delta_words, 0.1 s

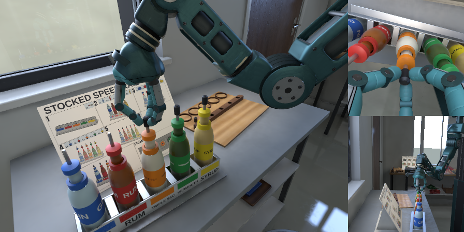R -74 227 367, 1 100 -5, 96 1 27, 13, tips 0 -17 151, 12 7 149, -13 7 150. Base. Camera 503, -3 52 85, 100 6 0

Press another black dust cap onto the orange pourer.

R right 1 up 22 away 3 tipaway 0 open 1t500501500i500500500m500500500 B500500500
